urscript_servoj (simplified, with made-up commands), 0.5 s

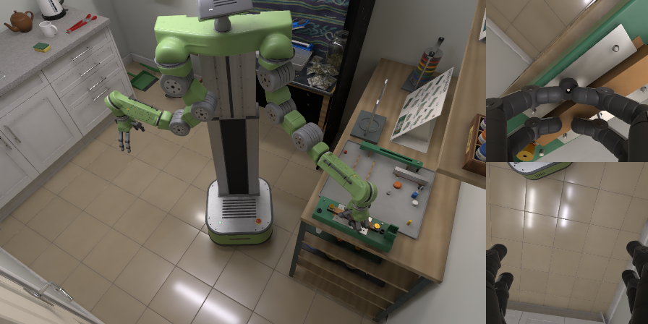R joints 101 -34 69 80 114 155 32, 21 -515 143, 0 0 -100, 95 -31 0, 126, tips 18 -74 147, 18 74 147, -18 74 147, -18 -74 147. L joints 36 14 54 21 27 -104 13, 492 530 70, -2 11 -99, -96 -28 -2, 7, tips 18 11 129, 18 -12 130, -18 -13 131, -18 12 130. Torso joints 787. Base. Camera 1136 77 1341, -62 -2 -79, 2 100 -4
right: servoj([1.7572, -0.5998, 1.2091, 1.4011, 1.9971, 2.6975, 0.5510])
right: rq_move(0)
right: set_thumb([0.018, -0.074, 0.147])
right: set_index([0.018, 0.074, 0.147])
right: set_middle([-0.018, 0.074, 0.147])
right: set_ring([-0.018, -0.074, 0.147])
left: servoj([0.6324, 0.2517, 0.9359, 0.3648, 0.4681, -1.8129, 0.2248])
left: rq_move(241)
left: set_thumb([0.018, 0.011, 0.129])
left: set_index([0.018, -0.012, 0.130])
left: set_middle([-0.018, -0.013, 0.131])
left: set_ring([-0.018, 0.012, 0.130])
set_torso([0.787])
set_base([0.000, 0.000, 0.0000])

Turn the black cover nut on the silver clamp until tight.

right: servoj([1.7555, -0.6050, 1.2136, 1.4034, 1.9943, 2.7001, 0.5503])
left: servoj([0.6497, 0.2280, 0.8457, 0.5207, 0.5529, -1.7712, -1.0235])
left: rq_move(227)
left: set_thumb([0.018, 0.014, 0.133])
left: set_index([0.018, -0.015, 0.134])
left: set_ring([-0.018, 0.012, 0.131])
